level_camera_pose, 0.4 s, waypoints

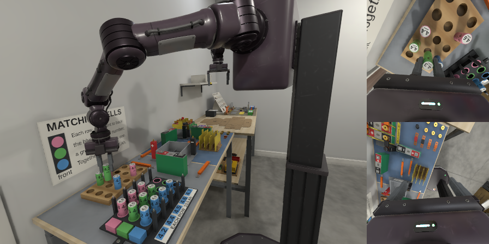R 229 3 1110, 0 100 0, 100 0 -2, 110. L -324 309 602, 0 100 0, 97 0 22, 25. Base. Camera 407, -1 22 98, 100 5 0
R557501528500600500600500498110 L419577401500600500597500522025 B500500500

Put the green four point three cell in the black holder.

L430564398500600500595500470000
